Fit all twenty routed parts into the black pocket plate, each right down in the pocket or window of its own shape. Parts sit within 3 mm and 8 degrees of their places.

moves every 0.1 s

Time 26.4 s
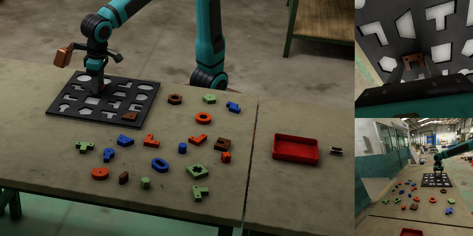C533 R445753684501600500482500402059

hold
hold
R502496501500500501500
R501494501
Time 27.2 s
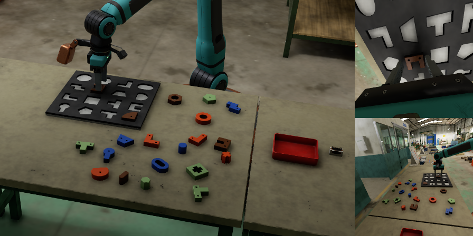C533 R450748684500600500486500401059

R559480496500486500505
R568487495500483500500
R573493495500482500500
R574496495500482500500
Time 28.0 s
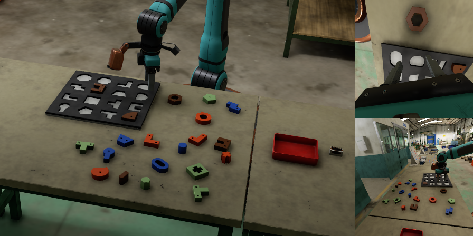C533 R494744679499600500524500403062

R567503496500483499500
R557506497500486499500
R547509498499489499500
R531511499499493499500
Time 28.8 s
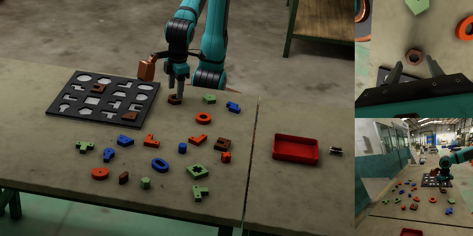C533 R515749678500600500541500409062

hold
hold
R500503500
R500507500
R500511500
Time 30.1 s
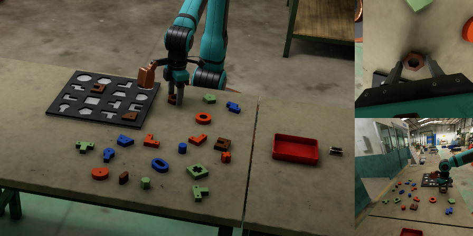C533 R515755677500600500541500409062

R500499501500500500460
R500499501500500500460
R501499501500500500490
R501498501500500500490
R501493501500500500490
R499485502
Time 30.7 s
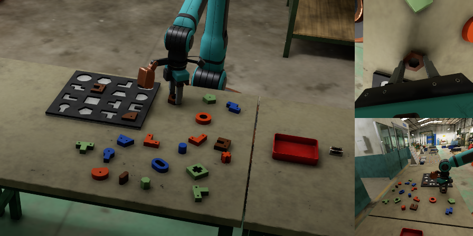C533 R515755677500600500541500409047

R489475505499498501500
R477467509499496500500
R460467515500492500500
R446473520500490500500
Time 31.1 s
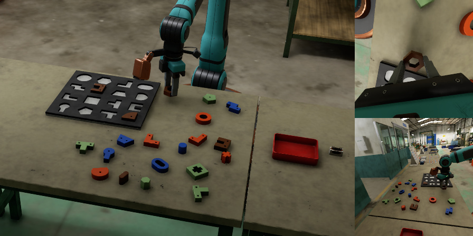C533 R509747680500600499545499411047

R435482523500488501500
R431489526500487501500
R428494527500486501500
R428496527500486501500
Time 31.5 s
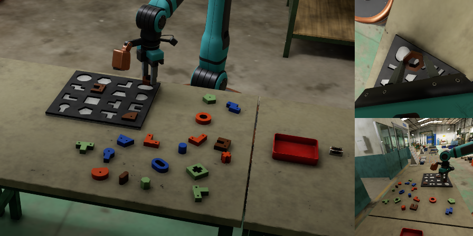C533 R488742687501600499557499418047

R428499527501486501500
R428501527501486501500
R430504526501486501500
R435508524500487501500
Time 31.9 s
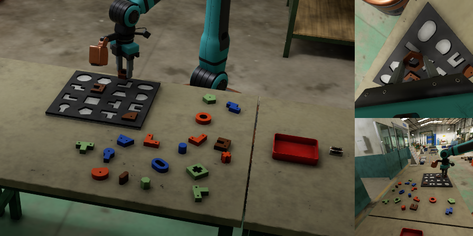C533 R465742696501600500569499427047

R446513520500489501500
R458517516500492501500
R474518511500495501500
R487516506
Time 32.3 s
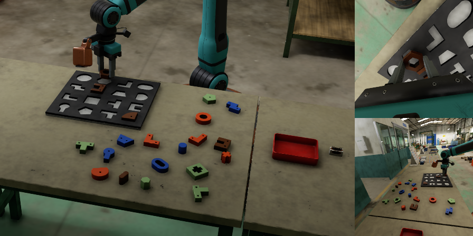C533 R450747701501600500576499435047

R496510503
hold
hold
hold
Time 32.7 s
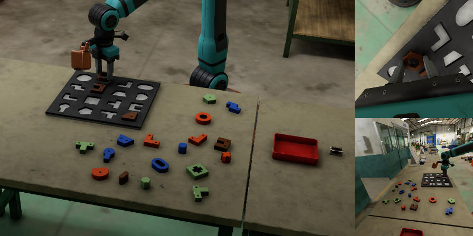C533 R449750702500600500576500435047

hold
R501500501
R501502501500499500500
R501504500
R500505500
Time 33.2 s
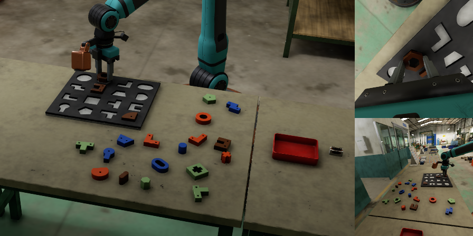C533 R449751702500600500577500436047

R501506500
R501506501
R501505501
R501503501
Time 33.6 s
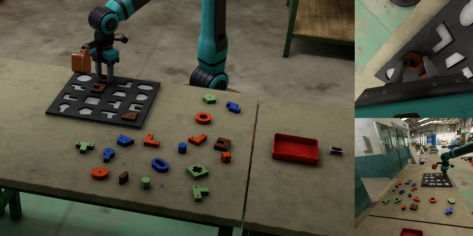C533 R449753702500600500577500436047

hold
hold
R501499501
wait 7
R501499501500500500510
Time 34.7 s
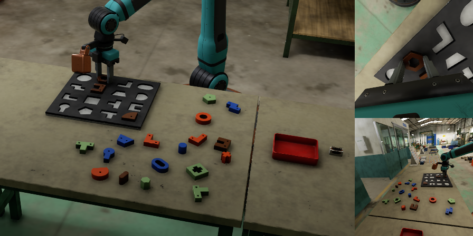C533 R449753702500600500577500436049

R501499501500500500507
hold
R501495501
R501490500
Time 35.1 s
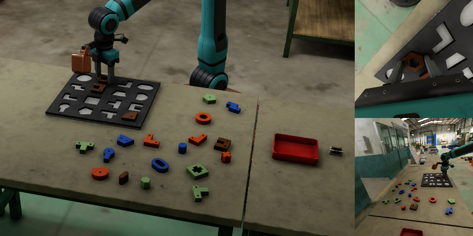C533 R449753702500600500577500436054

R502482493500502500500
R504476481500505500508
R506476465500509500500
R509480449500513500514
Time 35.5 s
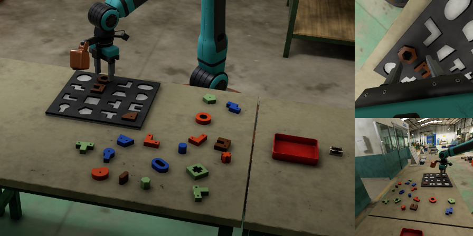C533 R450746695500600500573500431070

R511486438500516500500
R512492433500517500500
R512495431500518500500
R512498431499518500500
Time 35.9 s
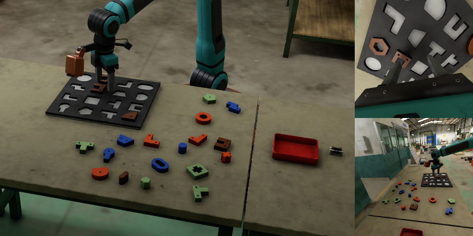C533 R453744673500600501558500419070

R513498430499518500500
R513499430499518500500
R513499430500518500500
R513499430500518500500
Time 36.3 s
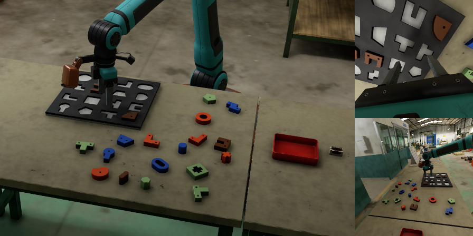C533 R456744651500600501541500409070

R512499430499518500500
R512499431499518500500
R512499431499518500500
R512499430500518500500
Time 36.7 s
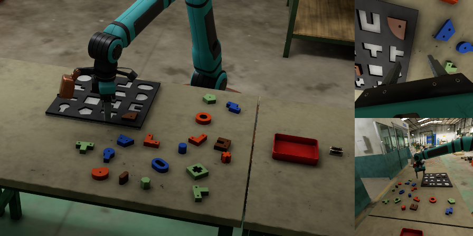C533 R459744628500600500522500402070

R513499430500518500500
R513499430500518500500
R512501433499517500500
R512502437499516500500
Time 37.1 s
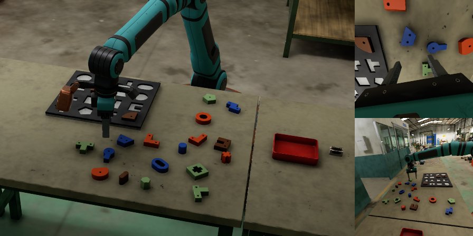C533 R463744606500600501502501400070

R510505446499514500500
R509507455499511500500
R506510469500508500500
R504510482
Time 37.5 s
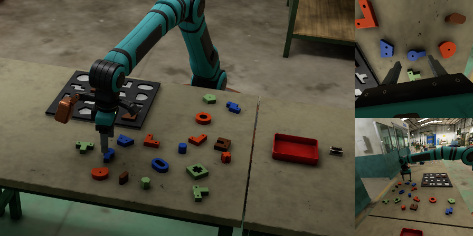C533 R465747592500600500490500401070

R503508492
R502504497
hold
hold
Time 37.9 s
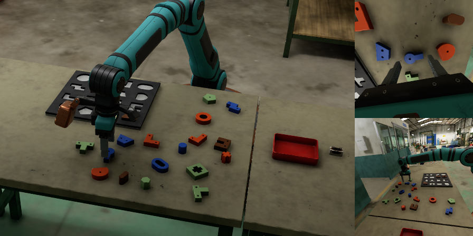C533 R465749590500600501489501401070

hold
hold
R501502501
R501506501
R501511501499499500500
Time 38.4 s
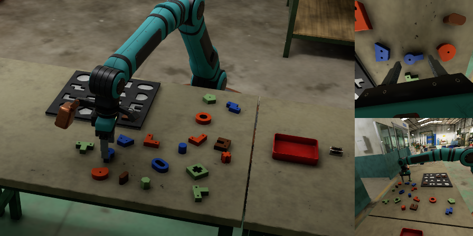C533 R465750590500600500489501401070

R501513501
R501513501
R501510501
R501506500
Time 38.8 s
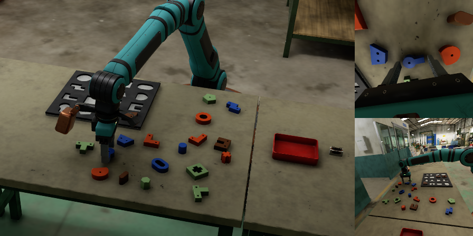C533 R465755590500600500490500401070

R501503501
R501501501
hold
hold
R501499501500500500460
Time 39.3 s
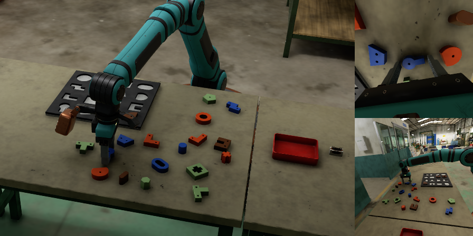C533 R465756590500600500490500401070

R501499501500500500460
R501498501500500500460
R501498501500500501490
R501495501500500501490
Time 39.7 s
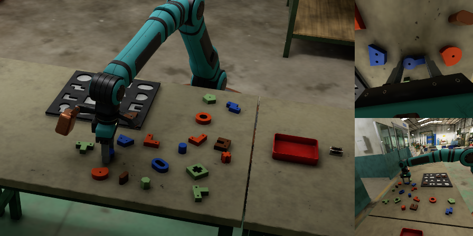C533 R465756590500600500490500401055

R501489501500500500490
R498480505
R492471512
R483467524500501500500
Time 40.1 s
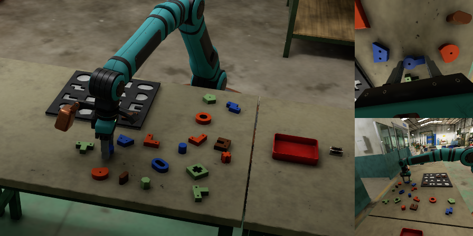C533 R464751591500600500490500401055

R473469537
R465475548500502500500
R460483555500502500500
R459490558500502501500
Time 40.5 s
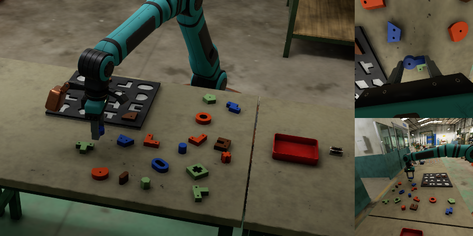C533 R455743605501600500488500401055

R458494559500502501500
R458496559500502501500
R457498559501502500500
R457499559501502500500
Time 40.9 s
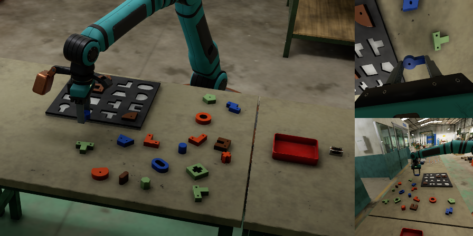C533 R441742623500600499486499401055

R457500559501502500500
R459501558500502501500
R461505555500502501500
R467509548
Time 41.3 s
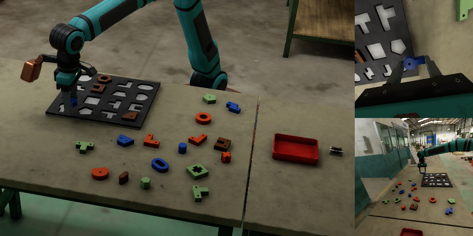C533 R428743642500600500484500401055

R473515538
R482517526
R491516515500501500500
R497511507
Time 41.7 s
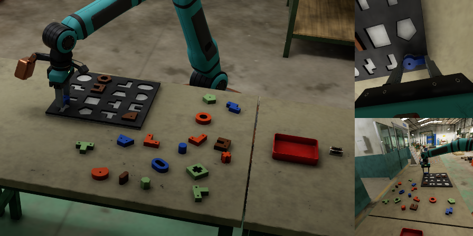C533 R421748651500600500483500401055

R499506503
hold
hold
hold
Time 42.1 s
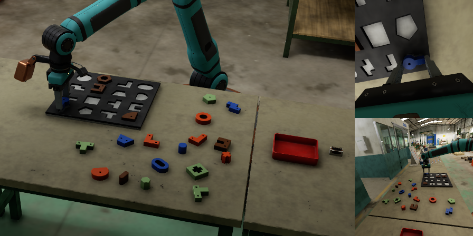C533 R420750652500600500482500402055

hold
R502499500
R502501500
R502502500
R501504501
R501505501
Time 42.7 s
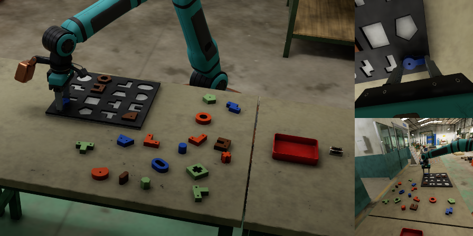C533 R420751652500600500482500402055

R501506501500499501500
R501505501
R501504501
R501501501500500500500
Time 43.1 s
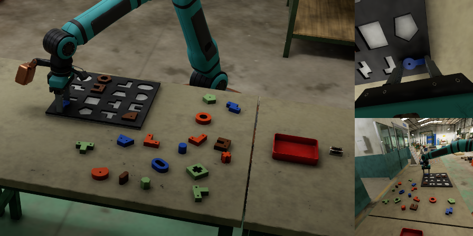C533 R420754652499600500483500401055

hold
hold
R501499501500500500510
R501499501500500500507
hold
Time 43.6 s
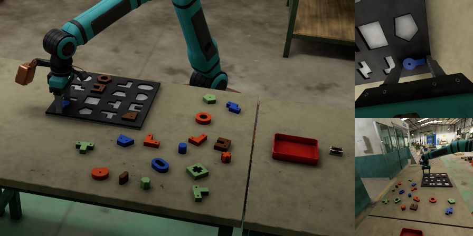C533 R420754652500600500483500401062

hold
R501498500
R501492500
R502485498
R507477488
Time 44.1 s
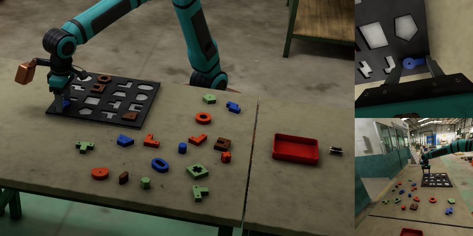C533 R420752652500600500483500401062

R514473475500499500497
R522476458500498500500
R528482446500497500496
R532489438500497500500
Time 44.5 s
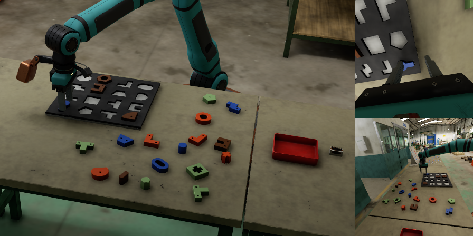C533 R426745641500600500484500401056

R533494434500497500500
R534497434500497500500
R533498434499497500500
R533500436499497500500
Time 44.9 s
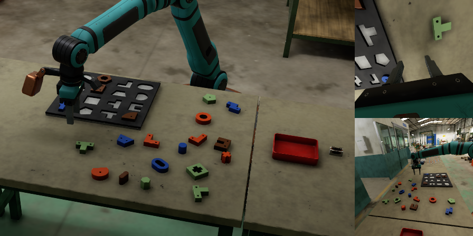C533 R436744619499600501488501401056

R531502441499497500500
R526506449
R521509460500498500500
R514510474
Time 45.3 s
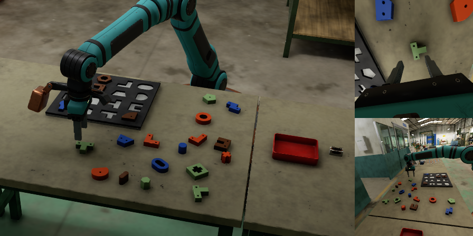C533 R444746602499600500491500400056

R508510486
hold
hold
hold
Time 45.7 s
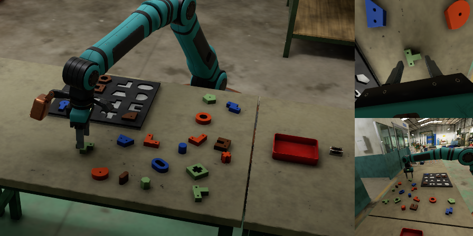C533 R446749598499600500491500400056

hold
R501503501
R502507501
R502511501500499500500
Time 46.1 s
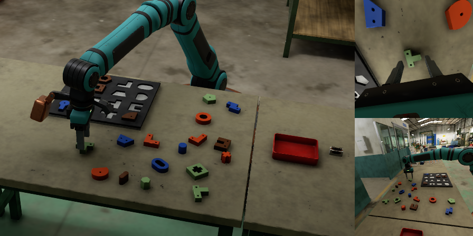C533 R446750598499600500491500400056

R502513501
R501512500
R501510500
R501506501
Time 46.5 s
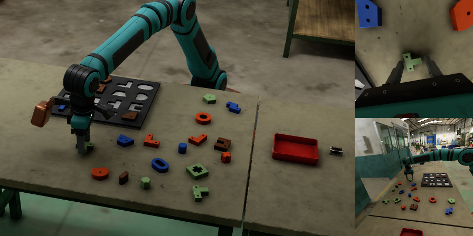C533 R446755598499600500492500400056

R501503501499500500460
R501500501499500500460
R500499501500500500460
R501499501500500500490
R501498501500500500490
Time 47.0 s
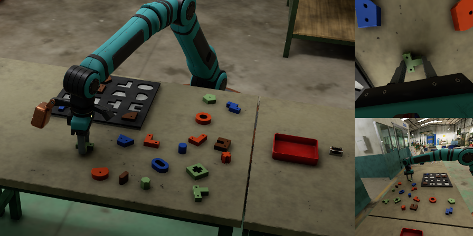C533 R446755598500600500492500400041

R501493501500500500490
R501486502500501500500
R502475508500506500500
R505467518500512500500
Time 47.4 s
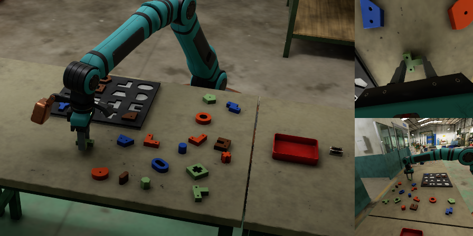C533 R446751599500600500489500401041

R508466531500522500500
R511471542500530500500
R512480549500535500500
R513487552500537500500
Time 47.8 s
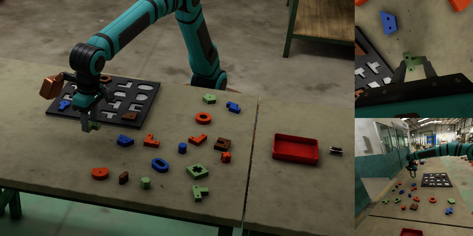C533 R449743611500600500458500409041

R513493553500538500500
R513496554500538500500
R513497554501538500500
R513498554501538500500
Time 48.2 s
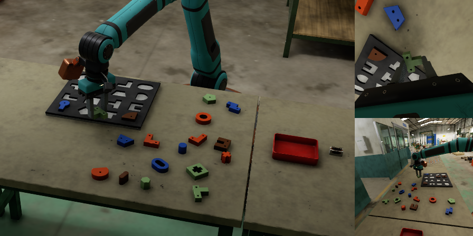C533 R453742628500600500424500435041

R513498553501538500500
R513499554500539500500
R513499554500539500500
R513500553500538500500
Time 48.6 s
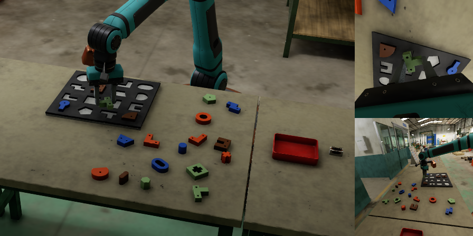C533 R457742645500600499404499473041

R513503551501536500500
R512507547501533499500
R510512540501528499500
R508516531500522500500
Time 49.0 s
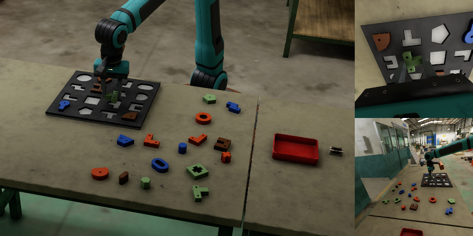C533 R461745659500600500400500509041

R506517520500514500500
R504515510
R502509504
R501504502
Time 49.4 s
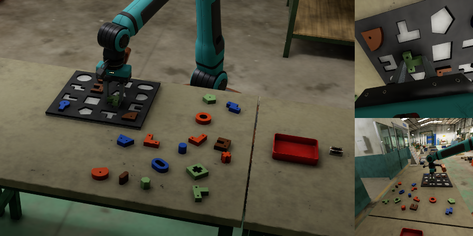C533 R462750663500600500402500518041

hold
hold
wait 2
R501500500
R501502500
